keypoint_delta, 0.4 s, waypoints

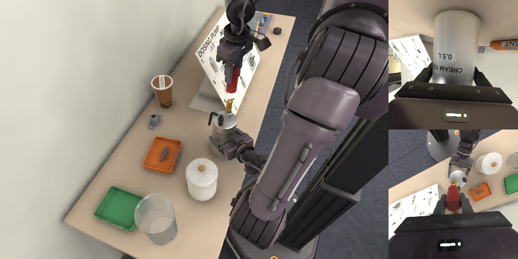R 98 483 595, 0 100 0, -67 0 -74, 33. L 81 756 583, -47 28 84, -87 0 -49, 89. Base. Camera 853, -3 78 63, 100 4 0

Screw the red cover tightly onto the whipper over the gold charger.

R500554501487499495511499502 L500501500510499505493499495 B500500500
